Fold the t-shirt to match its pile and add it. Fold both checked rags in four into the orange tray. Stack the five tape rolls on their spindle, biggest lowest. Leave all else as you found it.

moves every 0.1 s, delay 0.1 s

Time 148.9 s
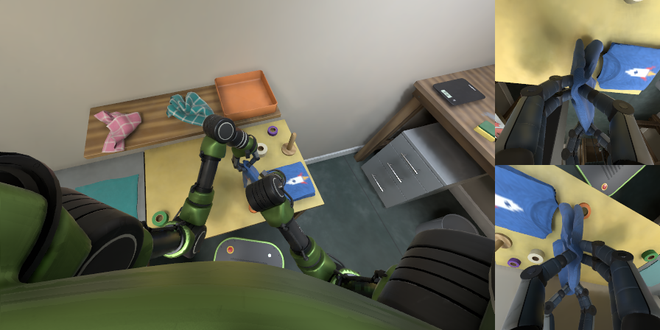C563 R512660308483597517429500430001t500491642i512510645m488510645e559651233 L497660332504599487596500529002t500508642i512489646m488490645e450650267

hold
hold
hold
hold
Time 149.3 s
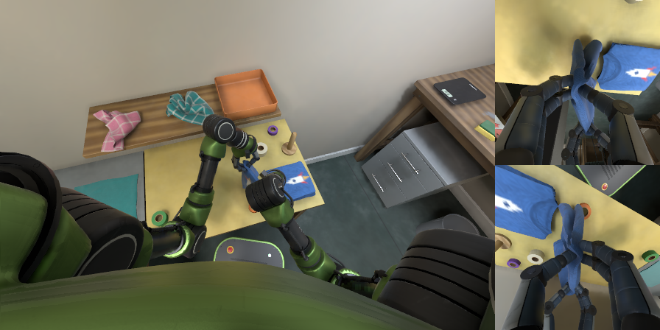C563 R512659308483597517429500430001t500491642i512510645m488510645e559650233 L497659332504599487596500529002t500508642i512489646m488490645e450649267

L500499499
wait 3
R500500498501501499500 L501501499
R500502498501502498500 L502502499501501500500
R502504498502503496500 L505505500501502500500
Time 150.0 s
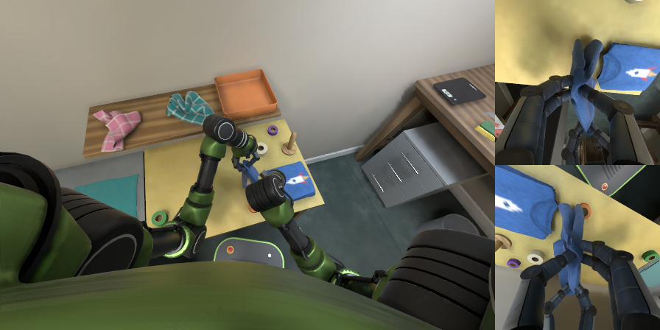C563 R512659308484597518428501431001t500491642i512510645m488510645e559650233 L497659332504599487596500528002t500508642i512489646m488490645e450649266

R503506498502504494500 L509506501501503500500
R506507498503505493500 L513507502501504500500
R508507499503506492500 L516508503501505499500
R510507500502506493500 L519507504501505500500
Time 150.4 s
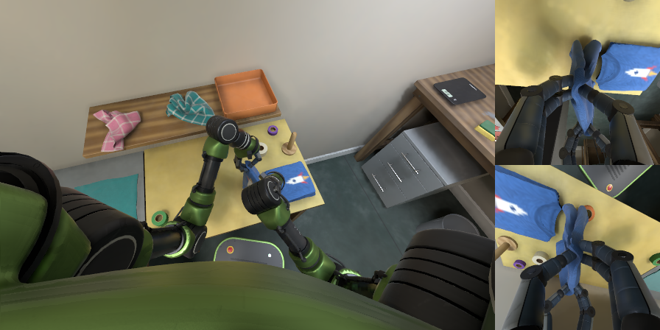C563 R514661308492597521425508434001t500491642i512510645m488509645e560650233 L500661333504599488597500524002t500508642i512489646m488490645e451649267

R511506501501506495500 L520506504501504500500
R513505501501506498500 L521504505501503501500
R515504502500505501500 L521503504500503501500
R517503503500504502500 L521502505
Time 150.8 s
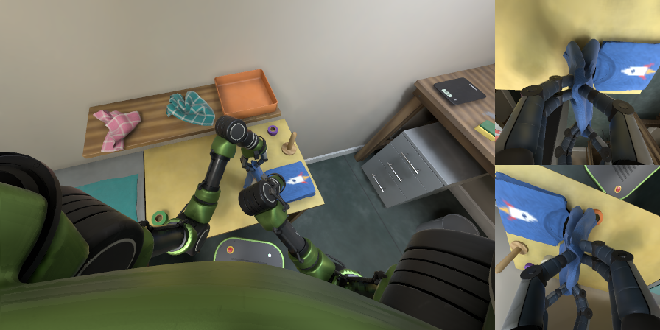C563 R518663309497597522421511439001t500491642i512510645m488509645e561650232 L507663335502599488598500521002t500508642i512489646m488490645e454648270

R518502503500504502500 L522502505500502501500i500516493
R518501504500504502500 L521501505500502501500
R518501504500504502500 L521501505500502501500
R519501504499504502500 L521501505500502501500t500485492
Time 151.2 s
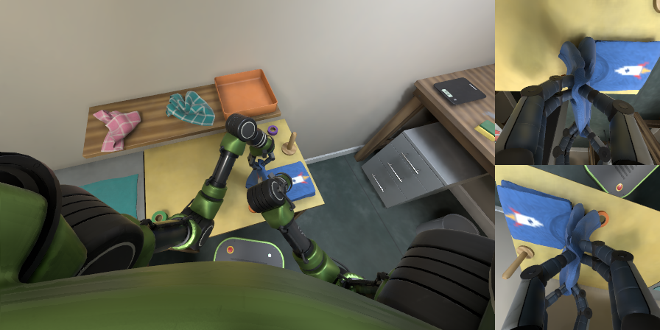C563 R523664310495597522419509442001t500491642i512510645m488509645e562649229 L513664337501599487598502518002t500508642i512489646m488490645e457647274

R519502504499503502500 L521502505500502501500
R519502505500503502500 L521502506500502501500
R519503505500504502500 L521503506500502501500
R519504505499504503500 L520504506500502501500
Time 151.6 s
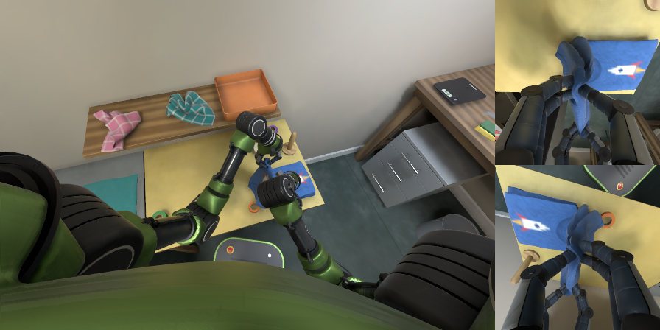C563 R529665312493597521417506445001t500491642i512510645m488509645e562649226 L520665339499599487599503516002t500508642i512489646m488490645e461645278

R518505505498504504500 L520505505500502501500
R518507505498503504500 L519507505500502502500
R517509505498503504500 L519508505
R517510505498503504500 L518510505500501502500
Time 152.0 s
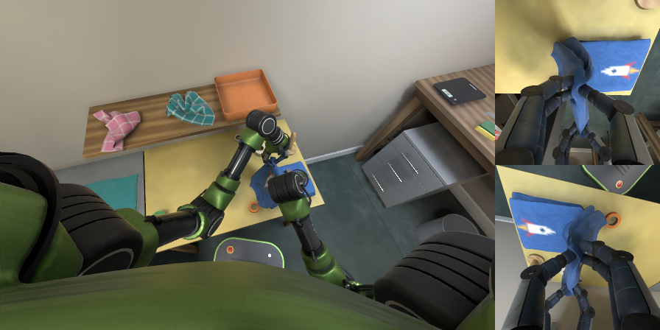C563 R535667314490598520414502448001t500491642i512510645m488509645e561649224 L526667341497599487599505514002t500508642i512489646m488490645e465643281

R517511505497503505500 L517511505500501502500
R516513505497503505500 L516513505500501502500
R516514505497503504500 L515513505500501502500
R515514505498503504500 L515514504
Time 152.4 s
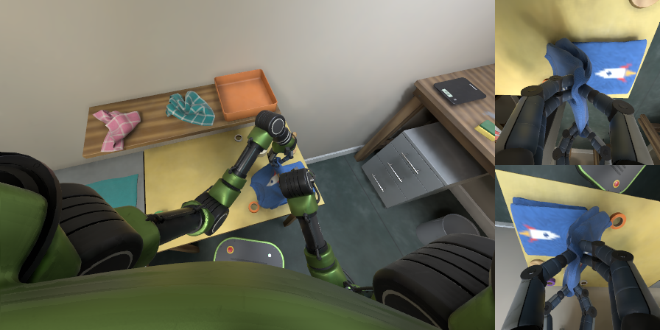C563 R540671315485598517413495451001t500491642i512510645m488509645e559649222 L532671343494599486599508513002t500508642i512489646m488490645e468642283

R515514504498503504500 L515515504500501502500
R515515504498502504500 L514515504
R514515503498502504500 L514515504500501502500
R513514503498502503500 L512514503
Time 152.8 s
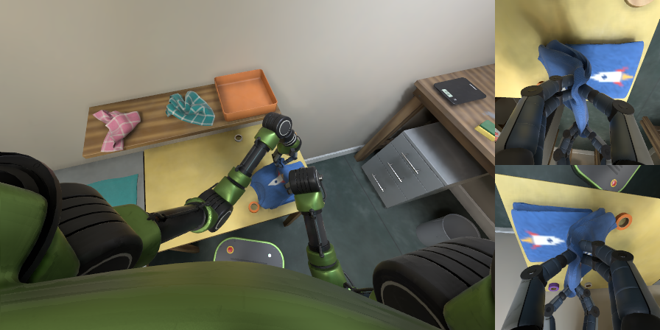C563 R545676317481597514412490454001t500491642i512510645m488509645e557649221 L536676344492599486599510512002t500508642i512489646m488490645e471640285

R511512503499502502500 L511511503500501501500
R509509502499502502500 L508509502t500485493
R506506501 L505506501
R503503501
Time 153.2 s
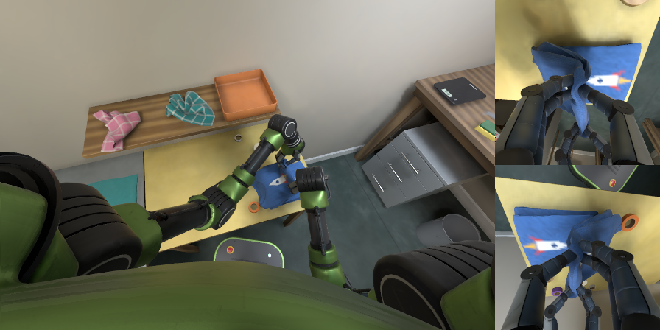C563 R549680318478597513411486456001t500491642i512510645m488509645e556649221 L540680345490598486599511511002t500508642i512489646m488490645e473639286

R501501500
L500500499
hold
hold
hold
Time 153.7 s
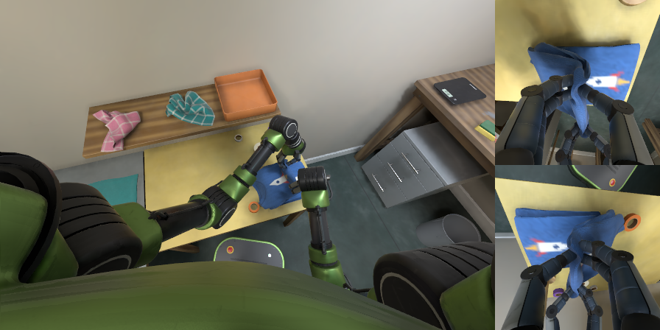C563 R549680318478597513411486456001t500491642i512510645m488509645e556649221 L541680345490599486599511511002t500508642i512489646m488490645e473639286

hold
R498499499
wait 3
R502501500499500501500 L501501500500500501500
R504503501499500502500 L504503501
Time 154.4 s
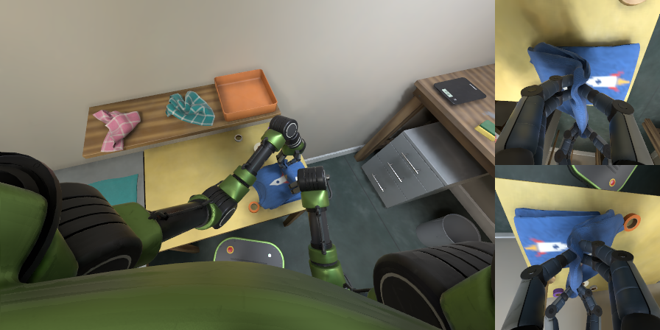C563 R549680318478597513411486456001t500491642i512510645m488509645e556649221 L541680345490599486599511511002t500508642i512489646m488490645e474639286

R509507502498500503500 L508507503500500502500
R512510504498501504500 L512510504499500502500
R516514505497501505500 L515514505499500503500
R520516507496502507500 L518515506499500503500
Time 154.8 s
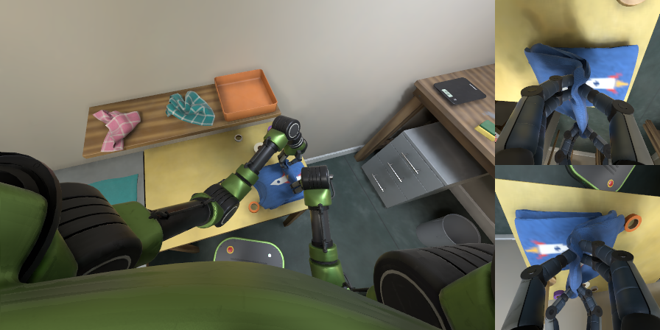C563 R552683319475596511412481457001t500491642i512510645m488510645e554649223 L543683347488598485598514511002t500508642i512488646m488490645e477636289

R522518507496502508500 L520517506499501504500
R523518507495502508500 L522517507499501504500
R523518507495502509500 L522518507499500505500
R523518508494502509500 L523518507499500505500
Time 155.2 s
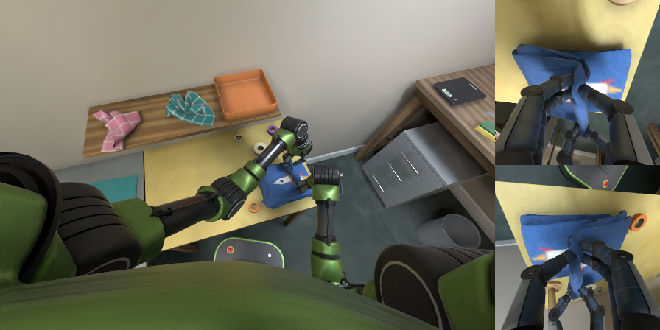C563 R559688322466594506413471460001t500492642i512510645m488510645e553650228 L550689349483597483598518511002t500508642i512488646m488490645e484631294

R523518507495502508500 L522517507499500504500
R523517507496501506500 L522516507500500503500
R521515506497501505500 L520515506501500502500
R518513505497501504500 L518513504501501502500
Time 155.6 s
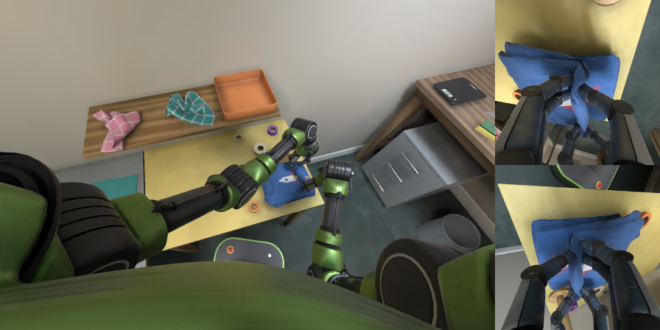C563 R567695324457590501416461463001t500492642i512510645m488510645e553650234 L558695352478596482597524511002t500508642i512488646m488490645e493621300

R514510504 L514509503
R510507503498500502500 L510506502501500501500
hold
hold
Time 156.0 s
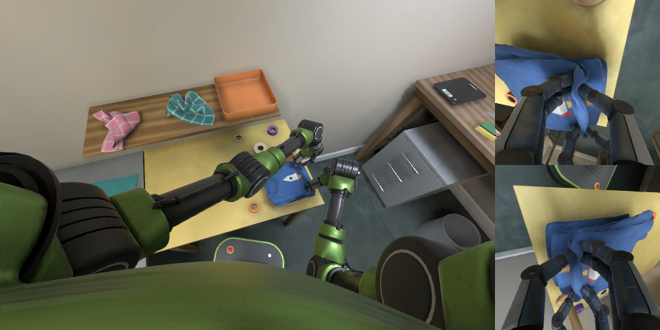C563 R571698326454589499417457465001t500492642i512510645m488510645e554650238 L562698353476596483596526510002t500508642i512488646m488490645e499613304

Lm500514494
R500500500 L499501499500501500500
hold
hold
